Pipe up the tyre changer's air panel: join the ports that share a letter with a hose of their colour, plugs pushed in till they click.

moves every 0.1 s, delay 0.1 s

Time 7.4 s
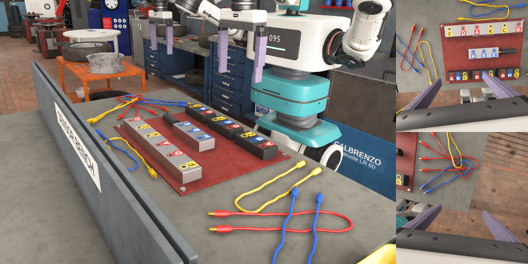C523 R459560630500600500440500580128e492503563 L529550475500600500440500580128e597494446

hold
R500497500 L500497500
R500490500e500491500 L500490500e500491500
R500483500e500482500 L500483500e500482500
R500480500e500479500 L500480500e500479500
R500484500e500482500 L500484500e500482499
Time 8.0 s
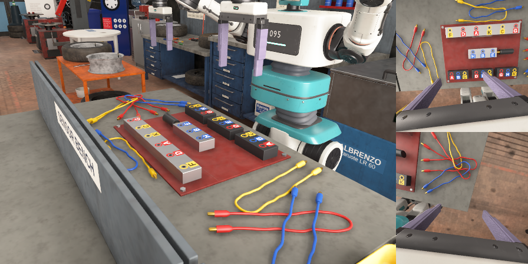C523 R459555630500600500440500580128e492499563 L529544475500600500440499580128e597490446

R500490500e500489500 L500491500e500489499
hold
hold
hold
hold
R499496511504500500460 L503502499504494501460
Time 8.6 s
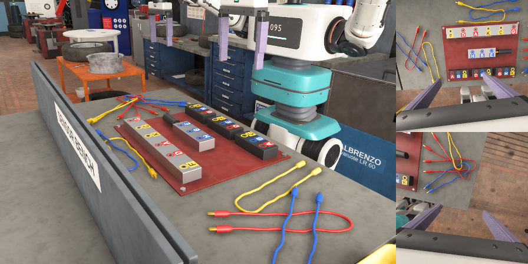C523 R459551630500600500440500580128e492494563 L529541475500600500440500580128e597485446

R497491524510501500460 L506505497509487502460
R495483543517502500460 L508508496514480503460
R492476561524502501460 L507508498518475504500
R491472571528502501460 L503504503521473504460
R491468573530502500460 L499499508523473504460e530517487
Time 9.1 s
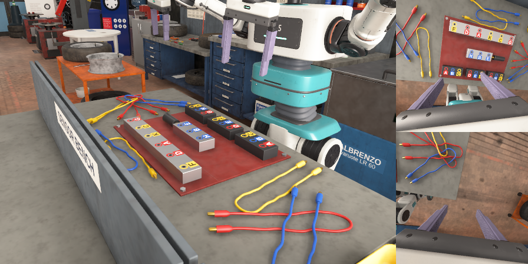C523 R456543652500596529442476578069e487499568 L532544474490597522418480553092e611493437

R492460569531501500472 L494494512524473504460
R493451562532501499500e489518509 L489488514524474504467
R494441554532500498500 L486482514525475504500
R495434547532499498500 L483476512525476503500
R495430542533499497500 L481471510526477503500
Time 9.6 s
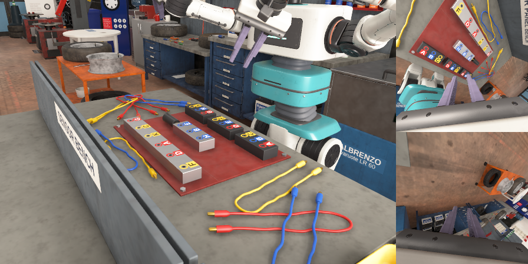C523 R452517686502565576442439554030e480508575 L526538481465577552408462494030e624501433

R494428536533499497500 L479466509527478503500
R491425523532498496500 L479462506528478503500
R489421510532498494500 L479459502529479502500e514507499
R489419501533498493500 L480457497529480502500e512504500
R487419496532498493500 L480455494530481502500e510504500
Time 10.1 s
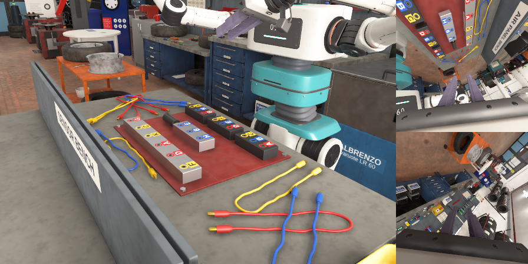C523 R448476699503510599435425510030e476517582 L515518483437544564423477440030e631506432

R484423485532497493500 L481454490530482502500
R482427474532497492500 L482454485531483501500
R480430464531498491500 L484455481532484501500
R479433459530498491500 L486456477532484501500
R476440452530497490500 L489458474532485501500
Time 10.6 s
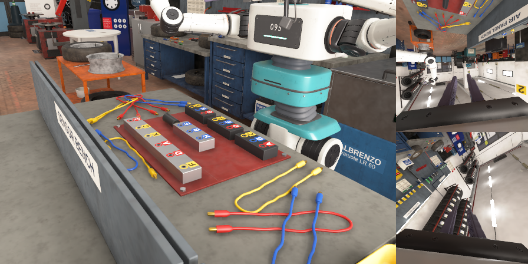C523 R439435686496454589425442467030e473524591 L505493476416507554448520417030e635508432

R475447445530498489500 L491460471532486501500
R472454439530498489500 L492464468533487501500
R471460436530498489500 L494467465533488501500
R471470432529499489500 L497471463533488501500
R471478429529499489500 L498475461534488501500
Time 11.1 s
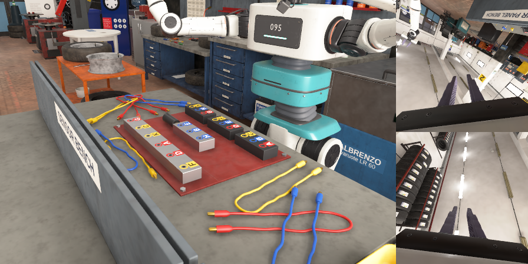C523 R424409654480417552419484444030e473530600 L501472458406480527467568435030e637506433

R470486427529499489500 L500482459534489501500
R470493426528499489500 L501488459534489501500
R471501426528499488500 L504493459534489500500
R472509426528500488500 L505498460533490500500
R474517427529500489500 L507503460533490501500
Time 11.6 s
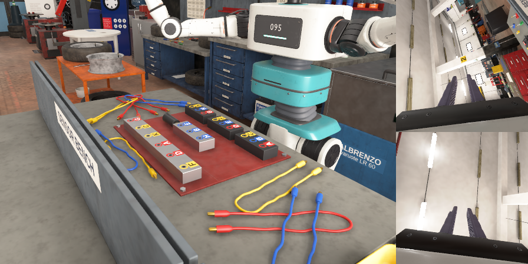C523 R408405614460408504421532447030e473532612 L502465436404473491475595484030e639503434

R475524429529500489500 L508509461534489500500
R477532433528500489500 L510515465533489500500
R480537436528501489500 L512520469532489499500
R483545439529501489500 L514526470532489499500
R486552442529501489500 L516530473533488499500
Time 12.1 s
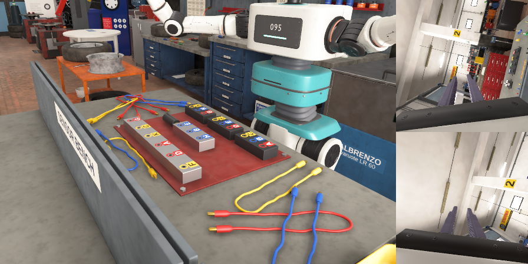C523 R394422576442429461432569476030e477526629 L508473416409489459472588539030e640503435

R489559448530500489500 L518536477533488498500
R494564452531500489500 L520540482533488497500
R499568459532500489500 L524544487532486496500
R505572463532499490500 L527547492532486494500
R511574472532498490500 L531550497532486493500
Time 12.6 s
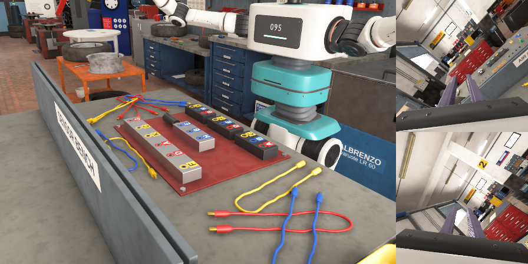C523 R390457551431474433448582522030e480520637 L519494406422525443461552576030e642504435

R516575481532498490500e504498508 L535551502531485492500e506500502
R522575490531497491500e506497510 L539551508530484490500e507499502
R527574497531496491500e506499511 L544551514530484489500e507501502
R533572506531495491500 L549550519529484487500e509503502
R538568513531495492500 L551547523528484486500
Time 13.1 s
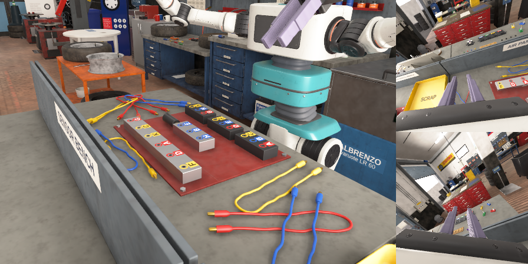C523 R401498544434527430458564564030e484520643 L541523411446569451443513581030e646505436

R541564521530494492500 L544537521523487488500
R543560527529493491500 L533526516516491491500
R546555533528493491500 L518515509509495494500
R548550538527493492500
R548544544526492492500
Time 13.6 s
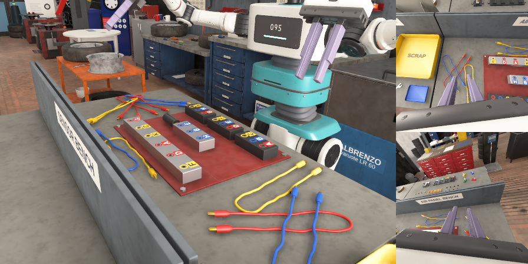C523 R425531558448569450456528585030e489522651 L558537419466589468430499571030e649508436

R547539547525492492500
R539529542521493494500 L500500500
R529520533516495495500
R516510518509498497500
R505503505
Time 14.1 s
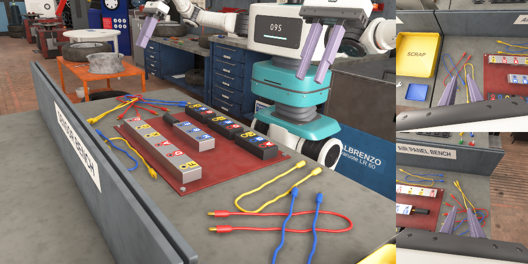C523 R446547579461589475447501585030e496524658 L558537419467589468430500571030e649508436

R500500500501500499500
hold
hold
hold
B509500495
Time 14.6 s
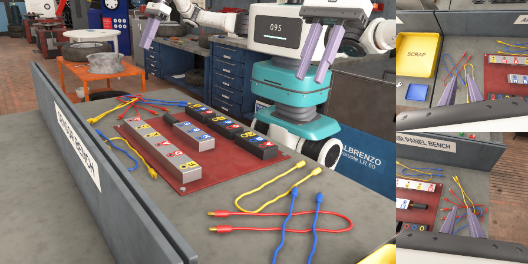C523 R446548580462589476447500585030e495523658 L558537419467589468430500571030e649508436

B524500487
B538499480
L496502498 B544499477
R499501500 B541499478
B530500484
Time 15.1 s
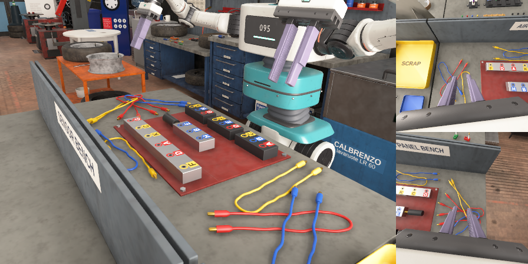C523 R434548579460589479452500588030e487523654 L535538412465589470435500576030e625508422

B513500492
hold
hold
hold
R498501499
